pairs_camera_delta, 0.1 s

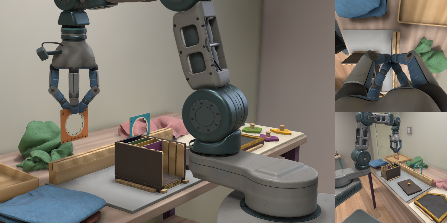R -224 -12 1345, -3 98 21, -14 -21 97, 5, tips 0 -12 157, 12 0 157, 0 12 157, -12 0 156. Base. Camera 1248, 2 -98 -21

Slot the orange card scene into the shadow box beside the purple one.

position x=+46 y=-12 z=-10 rotation rx=-0.1 ry=+0.0 rz=-0.2 grip=-5 thumb thumb_x=+0 thumb_y=+5 thumb_z=-3 index index_x=-8 index_y=+0 index_z=-4 middle middle_x=+0 middle_y=-8 middle_z=-4 ring ring_x=+8 ring_y=+0 ring_z=-4 | base forward=+0 left=+0 turn_left=+0.0
